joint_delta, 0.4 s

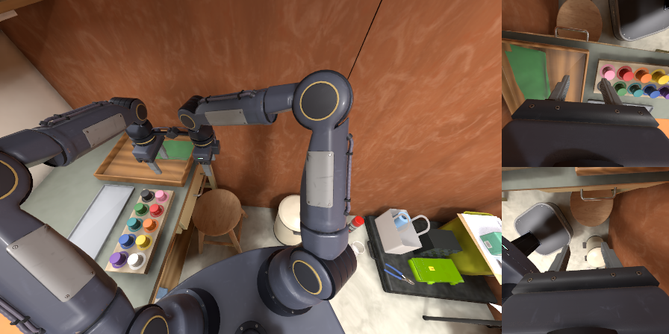R joints -13 39 23 88 -33 70 -19, 470 -28 153, 1 0 -100, 92 -39 0, 59. L joints -7 38 10 79 -27 71 -87, 538 137 153, 1 0 -100, -92 40 -1, 59. Torso joints 468. Base. Camera 43 -25 674, 57 -21 -80, -34 -94 0

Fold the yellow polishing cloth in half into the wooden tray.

R500499500501500500500500 L500500500500500500500500 B499501513
